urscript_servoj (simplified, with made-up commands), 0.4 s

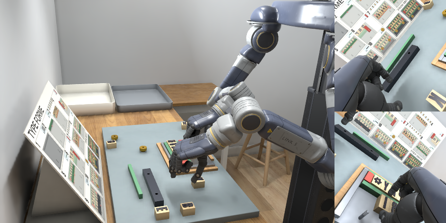R joints 17 28 -84 108 -21 -91 68, 430 19 61, 26 0 -96, 96 -1 26, 20, tips 15 24 125, 14 72 125, 6 45 62, -10 43 56, -22 42 51. L joints 56 32 -57 102 40 -73 -13, 525 211 86, 12 -6 -99, -90 42 -14, 24, tips 15 -20 124, 15 -74 126, 7 -44 74, -10 -40 66, -22 -39 59. Torso joints 586. Base. Camera 756 858 518, -25 -90 -35, -97 26 3
right: servoj([0.2957, 0.4842, -1.4599, 1.8776, -0.3671, -1.5842, 1.1789])
right: rq_move(202)
right: set_thumb([0.015, 0.024, 0.125])
right: set_index([0.014, 0.072, 0.125])
right: set_middle([0.006, 0.045, 0.062])
right: set_ring([-0.010, 0.043, 0.056])
right: set_little([-0.022, 0.042, 0.051])
left: servoj([0.9835, 0.5558, -1.0010, 1.7740, 0.6985, -1.2725, -0.2237])
left: rq_move(190)
left: set_thumb([0.015, -0.020, 0.124])
left: set_index([0.015, -0.074, 0.126])
left: set_middle([0.007, -0.044, 0.074])
left: set_ring([-0.010, -0.040, 0.066])
left: set_little([-0.022, -0.039, 0.059])
set_torso([0.586])
set_base([0.000, 0.000, 0.0000])

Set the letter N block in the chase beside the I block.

right: servoj([0.3702, 0.5091, -1.4791, 1.9623, -0.3057, -1.5879, 1.0965])
right: rq_move(189)
right: set_thumb([0.015, 0.020, 0.125])
right: set_index([0.014, 0.074, 0.125])
right: set_middle([0.006, 0.044, 0.072])
right: set_ring([-0.010, 0.041, 0.063])
right: set_little([-0.022, 0.040, 0.056])
left: servoj([0.9833, 0.5559, -1.0012, 1.7756, 0.6977, -1.2735, -0.2224])
left: rq_move(191)
left: set_middle([0.006, -0.044, 0.074])
left: set_little([-0.021, -0.039, 0.059])
set_base([0.000, 0.000, 0.0001])
